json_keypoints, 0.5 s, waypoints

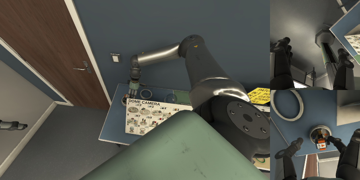R 527 -279 133, 2 3 -100, -67 74 0, 69, tips 0 -43 145, 23 101 130, 0 43 147, -23 101 130. L 381 301 466, 0 0 -100, 0 -100 0, 126, tips 0 76 145, 23 -74 147, 0 -74 147, -23 -74 147. Base. Camera 120 -38 759, 53 -32 -78, -52 -86 0
{"right": {"points": [524.3, -282.1, 252.9, 557.0, -311.4, 132.8, 497.2, -246.0, 133.2], "thumb": [0.0, -43.0, 145.1], "index": [23.0, 101.3, 130.4], "middle": [0.0, 43.4, 146.6], "ring": [-23.0, 100.6, 130.5]}, "left": {"points": [381.4, 301.5, 586.4, 381.1, 228.4, 466.5, 381.2, 374.5, 466.4], "thumb": [0.0, 75.7, 144.9], "index": [23.0, -74.0, 146.6], "middle": [0.0, -74.0, 146.6], "ring": [-23.0, -74.0, 146.6]}, "base": [0.0, 0.0, 0.000]}

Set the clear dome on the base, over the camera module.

{"right": {"points": [481.2, -402.9, 262.1, 512.9, -460.8, 142.3, 454.2, -343.2, 142.0], "thumb": [0.0, -66.3, 145.3], "index": [23.0, 103.4, 128.0], "middle": [0.0, 66.0, 146.9], "ring": [-23.0, 101.9, 129.2]}, "left": {"points": [381.1, 299.8, 586.8, 380.8, 226.7, 466.9, 380.8, 372.8, 466.8]}, "base": [-0.1, 0.1, 0.000]}
